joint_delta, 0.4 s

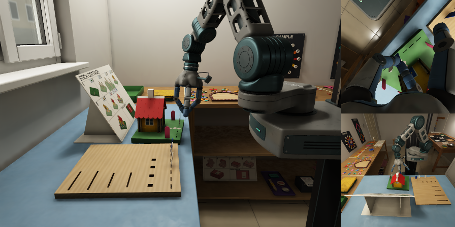R joints -40 104 27 111 -13 46 -56, 391 -186 109, 11 12 -99, 99 0 11, 0, tips 0 -7 156, 101 0 154, 0 8 157, -104 0 153. Torso joints 582. Base. Camera 376 774 382, 8 -95 -29, -100 -8 -1

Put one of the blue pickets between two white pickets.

R581429608356522542500500t500512493i496500502m500480488r506500503 B500500500
